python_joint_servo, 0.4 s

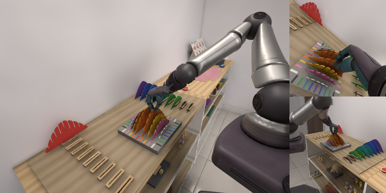R joints 52 59 85 132 -117 50 84, 454 130 142, 9 4 -99, 95 30 10, 0, tips 15 40 124, 24 53 125, 5 53 125, -10 43 56, -22 42 50. Torso joints 663. Base. Camera 14 503 524, 71 -52 -48, -61 -79 -5
arm.servo_j([0.901, 1.032, 1.479, 2.310, -2.035, 0.879, 1.466])
arm.gripper.move(0.000)
arm.move_thumb(0.015, 0.040, 0.124)
arm.move_index(0.024, 0.053, 0.125)
arm.move_middle(0.005, 0.053, 0.125)
arm.move_ring(-0.010, 0.043, 0.056)
arm.move_little(-0.022, 0.042, 0.050)
torso.move(0.663)
base.move(0.000, 0.000, 0.000)

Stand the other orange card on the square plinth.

arm.servo_j([0.880, 1.061, 1.438, 2.314, -2.094, 0.889, 1.498])
arm.move_thumb(0.017, 0.056, 0.118)
arm.move_index(0.022, 0.047, 0.123)
arm.move_middle(0.005, 0.044, 0.121)
arm.move_little(-0.021, 0.041, 0.051)
